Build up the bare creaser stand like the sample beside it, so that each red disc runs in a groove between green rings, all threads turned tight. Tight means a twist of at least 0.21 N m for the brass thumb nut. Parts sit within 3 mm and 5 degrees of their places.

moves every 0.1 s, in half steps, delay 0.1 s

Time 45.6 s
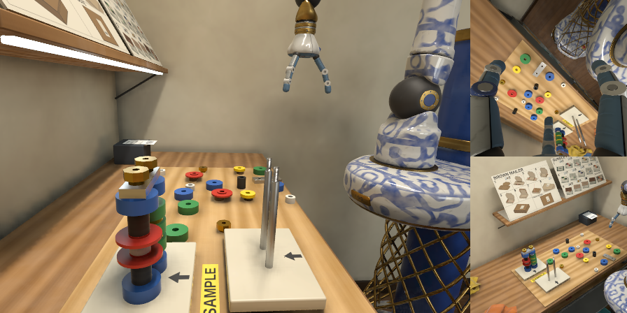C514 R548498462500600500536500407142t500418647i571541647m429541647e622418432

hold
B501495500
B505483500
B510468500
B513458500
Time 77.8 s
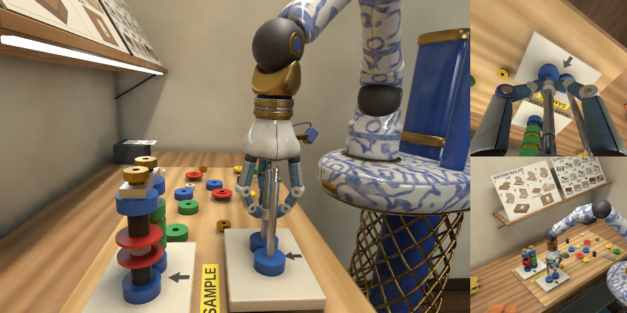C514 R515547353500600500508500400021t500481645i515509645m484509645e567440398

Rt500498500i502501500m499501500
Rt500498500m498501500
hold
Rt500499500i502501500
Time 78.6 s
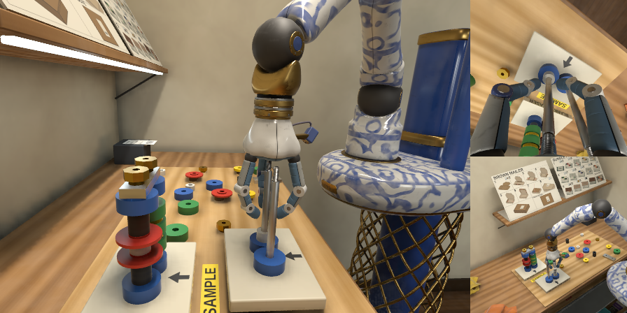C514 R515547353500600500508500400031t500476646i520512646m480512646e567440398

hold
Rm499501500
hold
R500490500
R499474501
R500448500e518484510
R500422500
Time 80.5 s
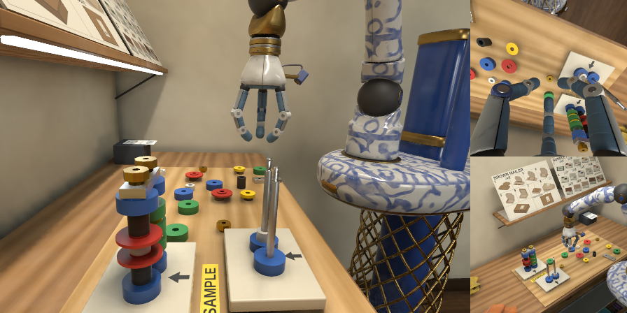C514 R513523388500600500488500401034t500475647i522513647m478513646e578424423

R490550592500514500500
R487550595501514501500e483504506
R485548593503514500500
R487546592501514499500
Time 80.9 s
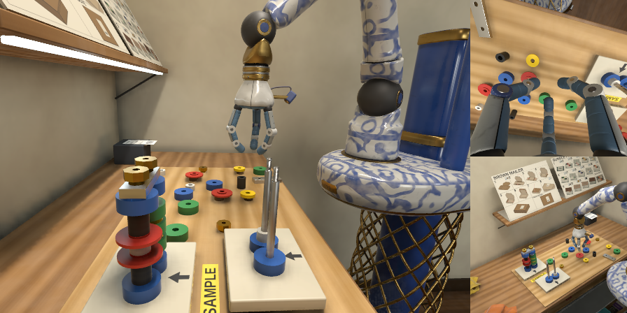C514 R511534408500600500477499403034t500475647i522513647m478513646e575424426

R487544595500514500500
R487544595501514501500
R488548588501514501500
R490554575501514501500
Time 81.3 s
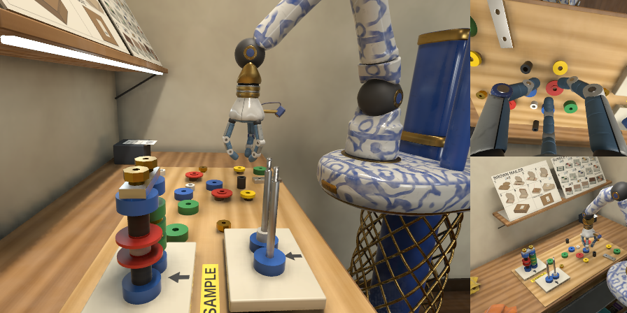C514 R508544428500600500467500406034t500475647i522513647m478513646e568426428

R494552557500512500500
R497546531
R499534510501502501500
R499518501
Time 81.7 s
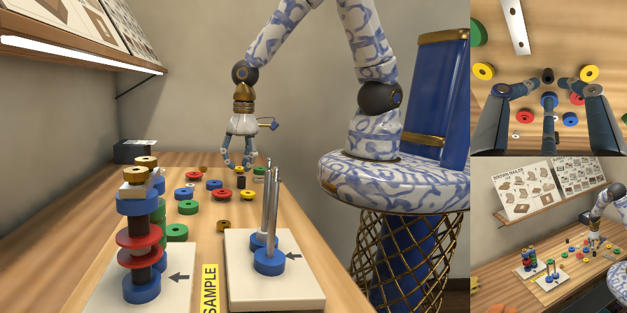C514 R506555440500600499460500408034t500475647i522513647m478513646e558430430

R500506500
R500502500
hold
hold
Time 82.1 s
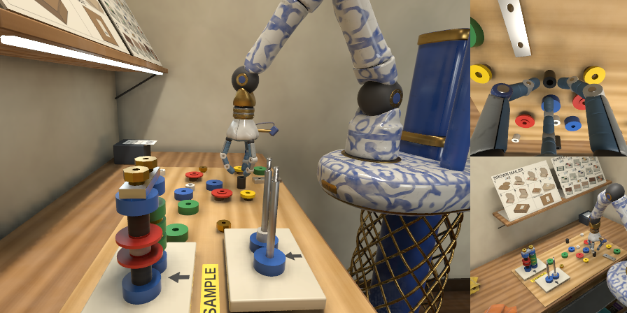C514 R506557440500600500459500409034t500475647i522513647m478513646e557432430

hold
R503516500
R506532500t500502500i498499500m502499500
R503536500t500504499i495497498m504497499
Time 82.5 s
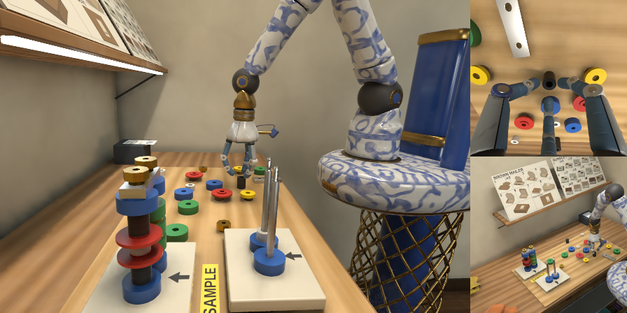C514 R507560440500600500460500409034t500475647i522513647m478513646e556432430

R500528500t500501500i498499500m501499500
R500518500t500504499i495497498m505497498
R501506501t500499501i501501501m500500501
hold
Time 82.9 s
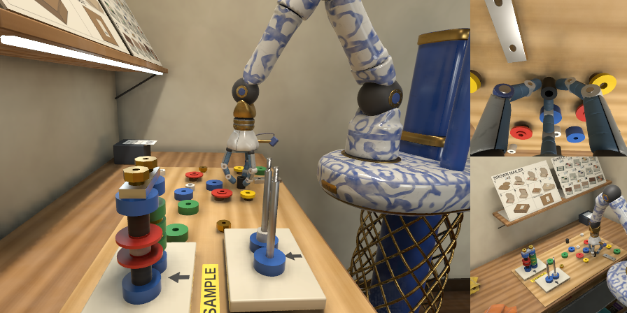C514 R507565440500600500460500409026t500479646i518510646m482510645e552435430

Rt500501500i500500501m500500501
Rt500505500i497498500m504498500
Ri496497500
Rt500505500i496497500m504498500
Rt500503499i497498499m503498499
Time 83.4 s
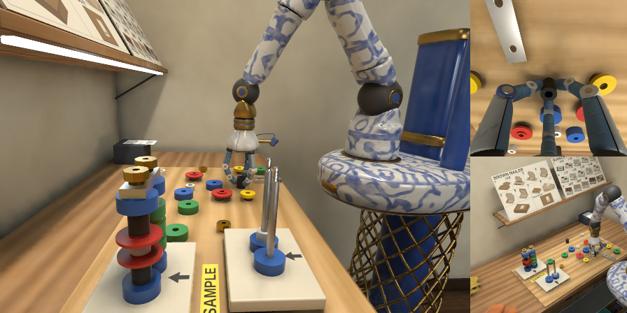C514 R507565440500600500460500409023t500481647i517510647m483510647e552435430

Rt500509496i489494494m511493494
Rt500514493i482490489m518489489
Rt500516491i480488487m520488487
Ri481489489
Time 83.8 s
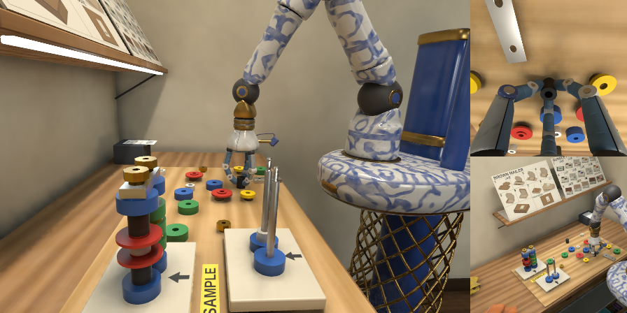C514 R507565440500600500460500409020t500482647i515509646m484509646e552435430

Rt500515492
Rm519489489
hold
hold
R500482500
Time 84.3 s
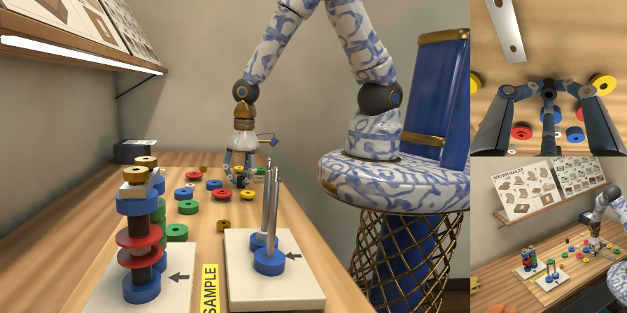C514 R507565440500600500460500409019t500483646i515509646m484509646e552435430

R500460497500502500500
R503440480500506500500e547474485
R504430456500510500500
R506432432500512500500
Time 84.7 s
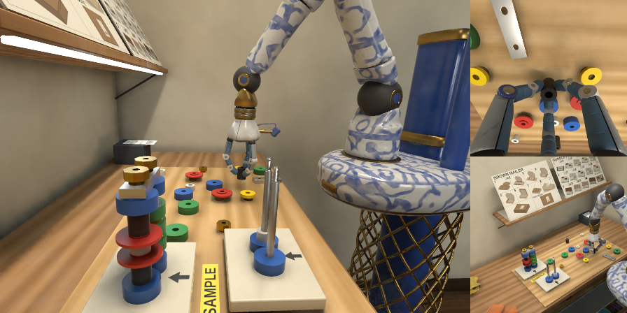C514 R507556437499600500457500410019t500483646i515509646m484509646e557431429

R507440417500514500500
R507448408500514497500
R507452405500514497500
R507454405500516500500
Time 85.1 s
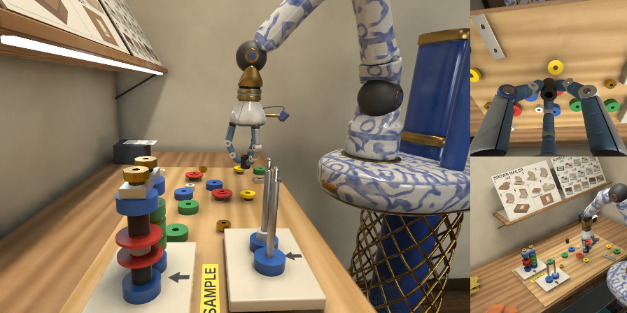C514 R509543420500600500448500415019t500483646i515509646m484509646e569427424

R510454405499516501500
R510454405499514499500
R509452407499514499500
R507450408500514500500
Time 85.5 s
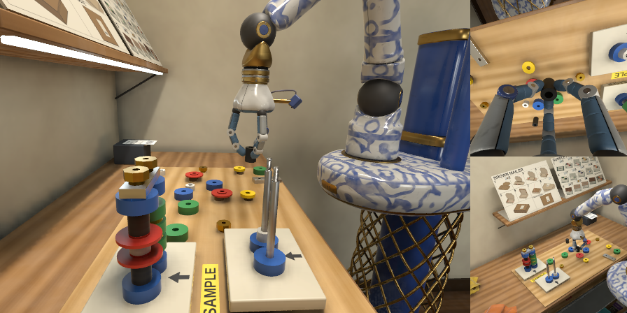C514 R511533399500600501439500421019t500483646i515509646m484509646e575426420

R507448411499514501500
R509448410497516500500
R509448410499516499500e510510468
R507452405499514499500
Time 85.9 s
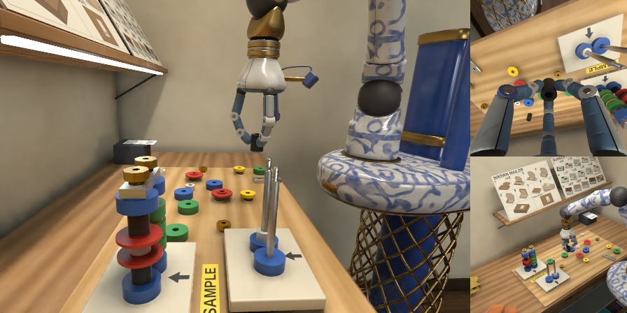C514 R513522380500600500430500428019t500483646i515509646m484509646e578426416

R510458402500514500500
R510468400499514501500
R510478400499514501500
R509490401499514499500
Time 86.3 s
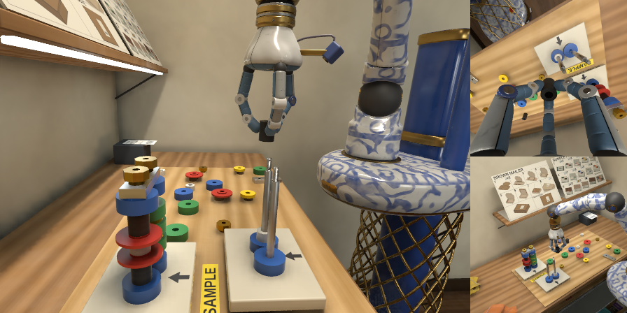C514 R515514359500600501423500436019t500483646i515509646m484509646e579430407

R507500408499512499500
R505512434499510501500
R504518459
R501516482497502500500
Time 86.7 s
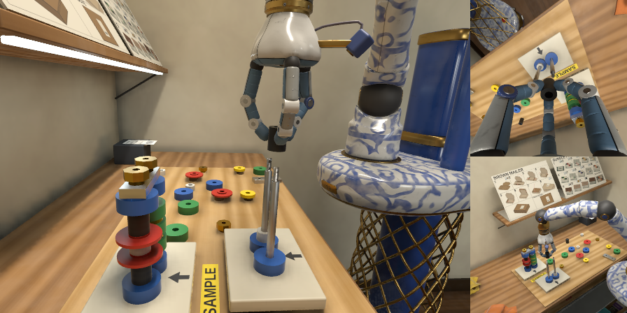C514 R517515342500600501418500443019t500483646i515509646m484509646e576438396

R500510494
R499504501
hold
hold
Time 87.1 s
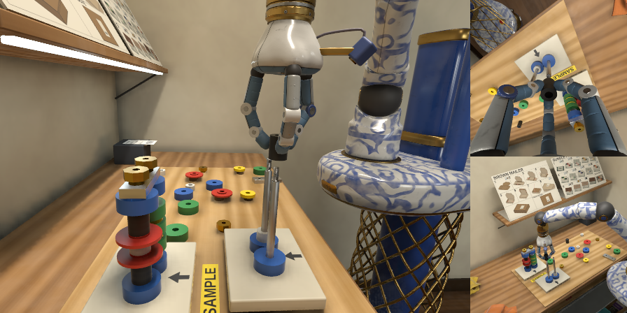C514 R517516341500600500418500443019t500483646i515509646m484509646e576439395

R500512500
R501524501
R500532500
R500534500
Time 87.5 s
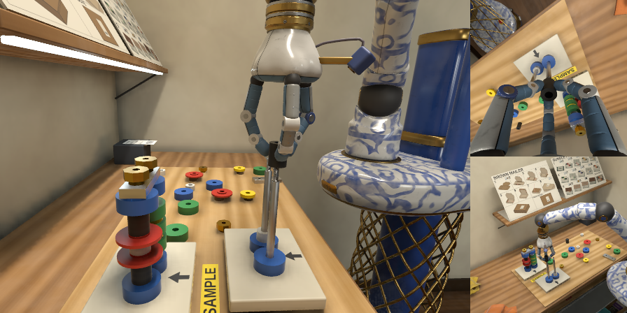C514 R517520341500600500418500443019t500483646i515509646m484509646e576439394

R500536500e503510486
R500542503
R500558500
R500570500
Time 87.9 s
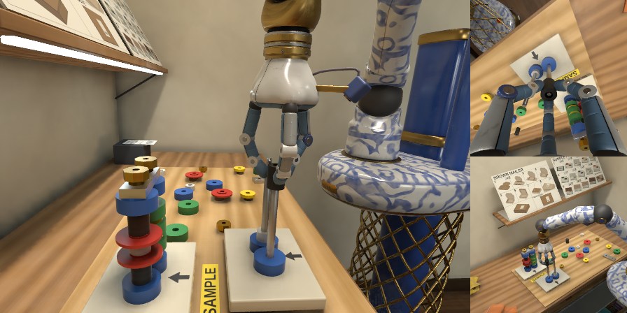C514 R517529341500600500418500443019t500483646i515509646m484509646e576441392

R500574500
R500568500
R500552500
R501534501
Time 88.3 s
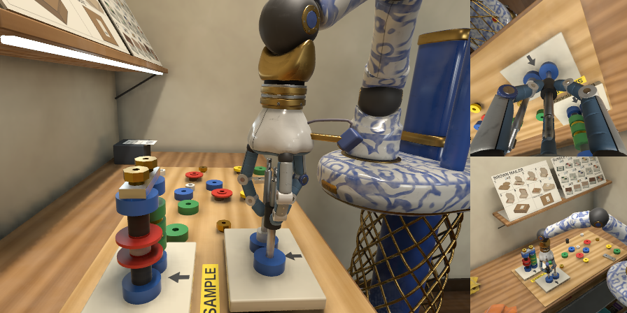C514 R517544340500600500418500443019t500483646i515509646m484509646e573446388

R501516501
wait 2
R500498500
Rt500511495i486491492m515492492
Rt500504499i495497498m505497498
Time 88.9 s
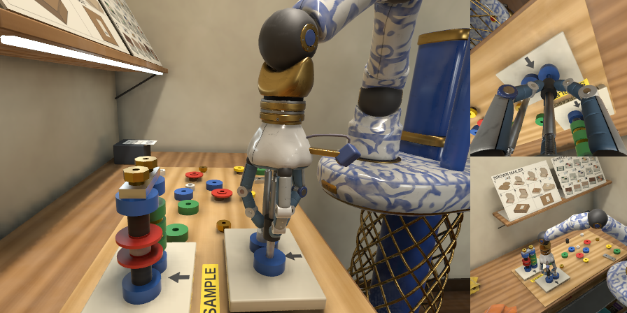C514 R517547341500600500418500443019t500483646i515509646m484509646e572447387

R500498500t500499500i501500500m499500500
Rt500499500i501501500m499500500
Rt500498500i501501500m499501500
Rt500498499i502501499m499501499
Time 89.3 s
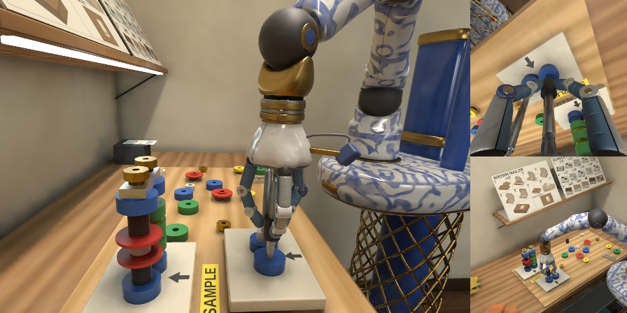C514 R517547340500600500418500443023t500481647i517510646m482510647e572447387

Rm499501499
Ri501501500
Rt500499500m499500500
Rt500498501i501500501m499500501
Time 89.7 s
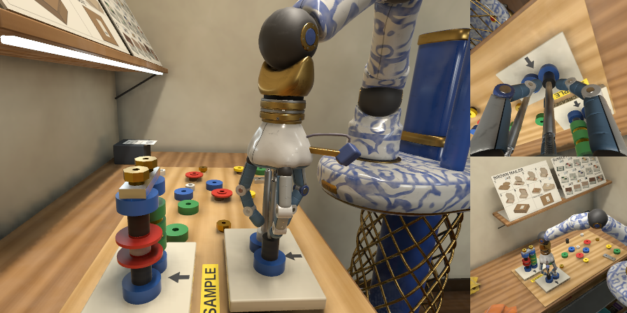C514 R517547340500600500418500443028t500478646i519512646m481511646e572447387

hold
Ri501500500
hold
R500496500t500497500i503501500m498502500
R500482500t500492500i507504500m493504500
R500462500t500487500i512507500m488507500
R501432501t500489500
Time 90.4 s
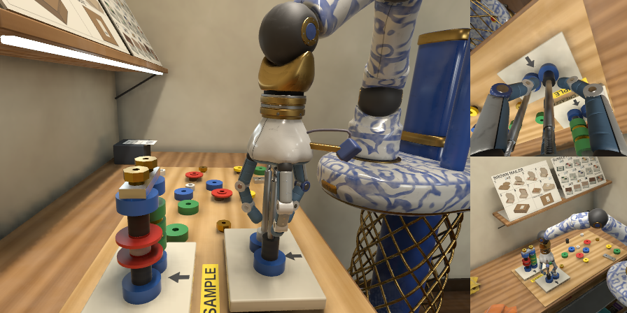C514 R517544340500600500418500443038t500472647i523513646m477513647e573447388

R500412503t500493500
R496408507500498500500
R487418516501496499500
R470436541501490499500
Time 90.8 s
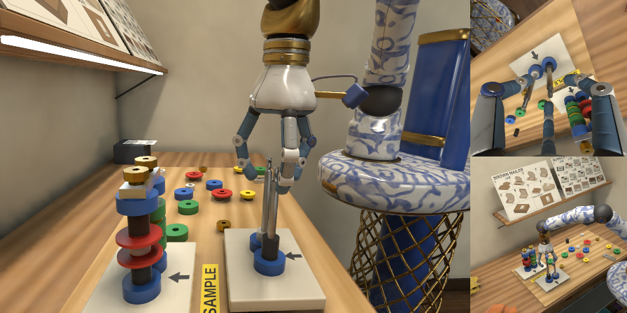C514 R516527341500600499418499442057t500463647i532518646m469518647e575441392

R453460566500484500500
R445490578500480500500e482488527
R443518582503480500500
R442538580503480500500
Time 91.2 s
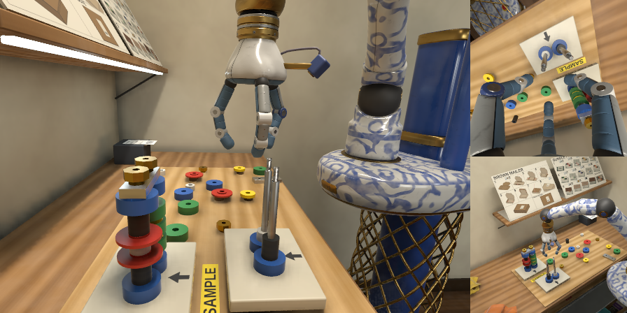C514 R506521355500600500426500433057t500463647i532519646m468518647e572437399

R443548579500480500500
R446554576500480500500
R449556576500480500500
R447556575501480501500
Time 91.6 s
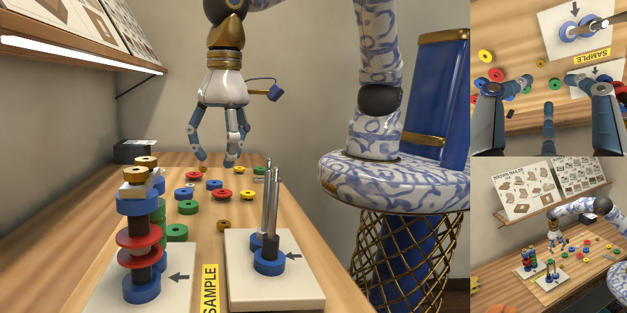C514 R494531372501600500437500423057t500463647i532519646m468518647e564438403

R446554576501480501500
R446554576500482500500
R447552575500482500500
R450556569500482503500
